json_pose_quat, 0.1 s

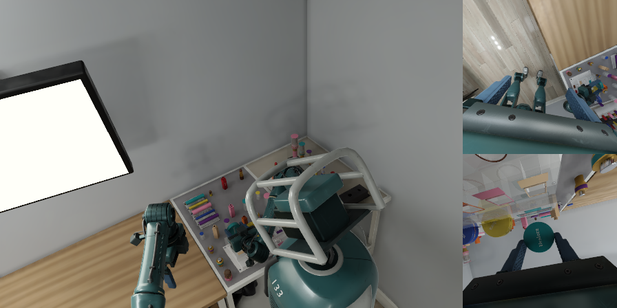R 354 -401 114, 58 -74 -34, 78 62 0, 57. L 415 -38 385, 0 0 -100, 0 -100 0, 110. Base. Camera 40 520 1253, 23 -75 -62, -97 -19 -13
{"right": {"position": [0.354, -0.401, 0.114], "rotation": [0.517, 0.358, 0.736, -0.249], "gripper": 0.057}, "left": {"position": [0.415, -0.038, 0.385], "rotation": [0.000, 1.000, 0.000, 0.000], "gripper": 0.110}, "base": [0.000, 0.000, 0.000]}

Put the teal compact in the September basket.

{"right": {"position": [0.353, -0.396, 0.105], "rotation": [0.533, 0.343, 0.734, -0.243], "gripper": 0.052}}
